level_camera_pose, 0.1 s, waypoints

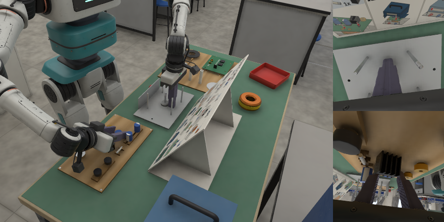R -135 668 654, 38 57 73, -89 0 47, 40. L 57 670 825, 1 100 0, -47 0 -88, 0. Base. Camera 686, 3 65 76, 100 -5 0
R466667414538557573411500547040 L514668456501600500453500412000 B500500500

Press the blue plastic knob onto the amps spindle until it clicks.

R466667413538558572412500547000 L514668456500600500454500411000
